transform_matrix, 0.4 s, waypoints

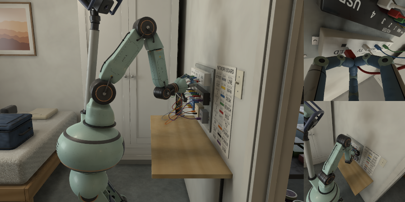R 526 103 1149, 91 37 17, -39 92 9, 1, tips 0 -10 132, 9 2 133, -6 0 134. Base. Camera -119 -1138 1344, 29 93 -23, 96 -30 1
matrix: 0.122 -0.389 0.913 0.526 0.152 0.917 0.370 0.103 -0.981 0.094 0.171 1.149; gripper: 0.001; thumb: 0.000 -0.010 0.132; index: 0.009 0.002 0.133; middle: -0.006 0.000 0.134
base: 0.000 0.000 0.000

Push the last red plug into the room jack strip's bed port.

matrix: 0.121 -0.397 0.910 0.532 0.153 0.913 0.378 0.101 -0.981 0.093 0.171 1.149; gripper: 0.005; thumb: 0.000 0.001 0.124; index: -0.010 -0.006 0.116; middle: 0.016 -0.009 0.114
